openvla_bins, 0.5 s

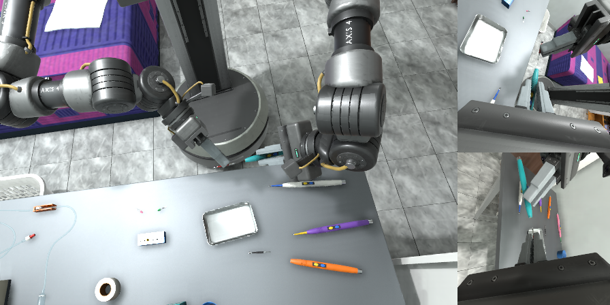R -13 17 631, 67 69 26, 14 23 -96, 3. L 77 9 629, -63 12 77, -23 -97 -3, 12. Camera 699, -10 -39 -92

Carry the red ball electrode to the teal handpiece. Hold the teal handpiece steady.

137 125 129 128 128 128 0 128 128 128 128 128 128 1
